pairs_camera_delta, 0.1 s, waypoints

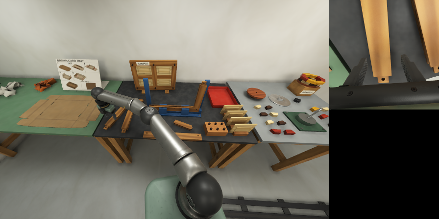R -404 55 830, 0 68 73, 94 26 -24, 63. Base. Head -9 47. Camera 706, 0 -68 -73

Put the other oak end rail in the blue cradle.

position x=-9 y=+27 z=+34 rotation rx=+0.3 ry=+0.3 rz=+0.4 | base forward=+0 left=+0 turn_left=+0.0 | head pan=-0.3 tilt=+0.0
